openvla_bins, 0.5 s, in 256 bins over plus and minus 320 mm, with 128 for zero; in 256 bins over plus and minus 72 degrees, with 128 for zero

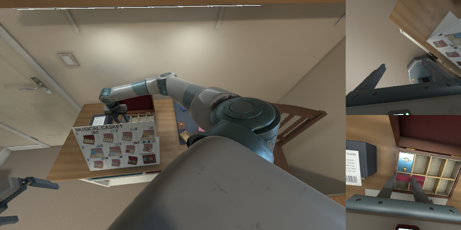R -357 55 833, 0 61 79, 100 -8 6, 52. L -549 348 461, 0 61 79, 64 -60 47, 128. Base. Head -50 52. Camera 769, 0 -61 -79

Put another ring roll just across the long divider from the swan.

128 131 132 129 128 128 80 128 128 128 128 128 128 255 128 128 128 128 128
